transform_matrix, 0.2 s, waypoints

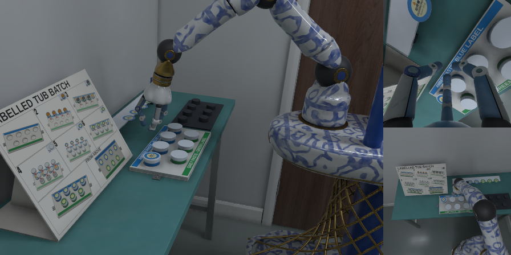R 616 133 79, 23 -1 -97, -97 6 -23, 22, tips 0 -19 146, 16 9 146, -16 9 146. Base. Camera 308 1246 578, 14 -91 -40, -98 -18 6
matrix: -0.064 -0.972 0.226 0.616 -0.998 0.063 -0.012 0.133 -0.003 -0.226 -0.974 0.079; gripper: 0.022; thumb: 0.000 -0.019 0.146; index: 0.016 0.009 0.146; middle: -0.016 0.009 0.146
base: 0.000 0.000 0.000

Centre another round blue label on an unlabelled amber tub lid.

matrix: -0.064 -0.925 0.375 0.625 -0.998 0.059 -0.026 0.114 0.002 -0.376 -0.927 0.079; index: 0.017 0.010 0.146; middle: -0.017 0.009 0.146
